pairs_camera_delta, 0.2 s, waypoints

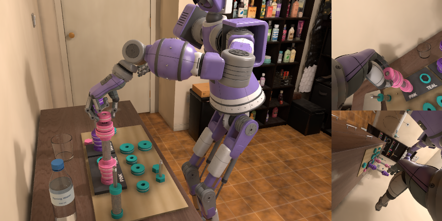R -173 -213 1571, -80 36 -48, 59 35 -72, 96, tips 15 -12 123, 21 106 124, 4 106 125, -13 107 122. L -194 15 902, -2 91 42, 94 -12 32, 34, tips 14 -21 124, 24 -70 126, 6 -69 125, -10 -43 56. Base. Camera 677, 3 -91 -42

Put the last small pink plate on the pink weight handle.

R: position x=+0 y=+0 z=+0 thumb thumb_x=+0 thumb_y=+0 thumb_z=+0 ring ring_x=+0 ring_y=+0 ring_z=+0 | L: position x=+0 y=+9 z=+4 grip=-12 thumb thumb_x=+0 thumb_y=+0 thumb_z=+0 index index_x=+0 index_y=-1 index_z=+0 middle middle_x=+0 middle_y=-1 middle_z=+1 ring ring_x=+0 ring_y=+1 ring_z=+0
